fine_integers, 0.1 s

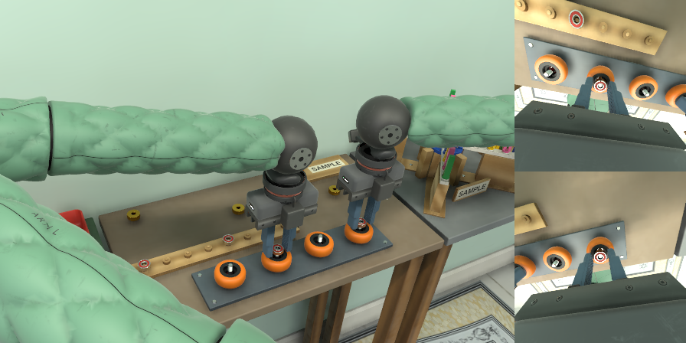R 630 73 56, 0 0 -100, 38 -93 0, 28. L 562 240 54, 0 0 -100, 37 -93 0, 28. Camera -78 365 667, 81 -10 -57, -9 -99 6
62988,7267,5564,-30828,-6020,9,2783,56241,23999,5407,-30847,-5939,35,2780

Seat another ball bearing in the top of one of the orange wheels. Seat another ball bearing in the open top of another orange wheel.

62941,7205,5889,-30827,-6019,14,3583,56195,23939,5822,-30849,-5939,52,3580
